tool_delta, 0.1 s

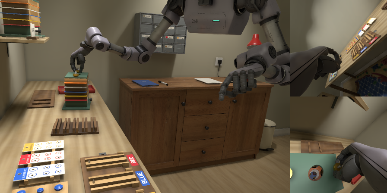R -372 206 1291, 0 100 -2, -89 0 45, 21, tips 13 28 124, 22 63 125, 5 65 125, -12 42 56, -28 39 51. L 284 176 646, -10 85 -51, 83 36 44, 0, tips 32 -78 94, 26 -110 121, 5 -40 64, -11 -38 59, -27 -36 54. Base. Camera 396, 1 26 97, 100 -5 0

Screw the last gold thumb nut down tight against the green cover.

R500501500498498545485t505517495i499494498m500492498r500500500l500500500 L500500500500500500500t500500500i500501500m500500501r500500500l500500500 B500500500
